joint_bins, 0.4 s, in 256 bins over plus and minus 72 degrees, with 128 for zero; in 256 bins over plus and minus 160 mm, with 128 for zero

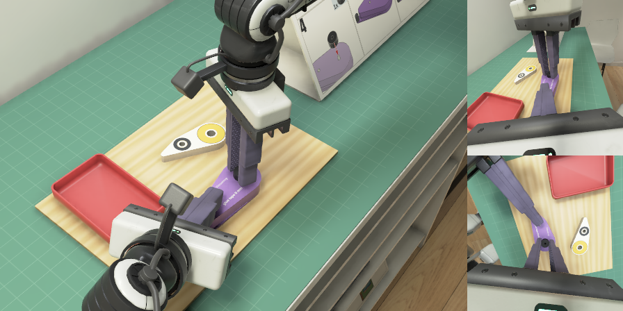R joints 104 44 -104 102 -81 83 -167, 461 -204 42, 0 0 -100, 69 -72 0, 20. L joints 74 21 -88 81 -52 39 -62, 484 -142 42, -6 -88 -47, -100 7 -1, 0. Torso joints 302. Base. Camera 346 326 652, 16 -66 -73, -97 -26 3

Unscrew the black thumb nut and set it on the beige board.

128 128 128 128 128 128 128 62 128 128 128 128 128 128 128 0 128 128 128 128
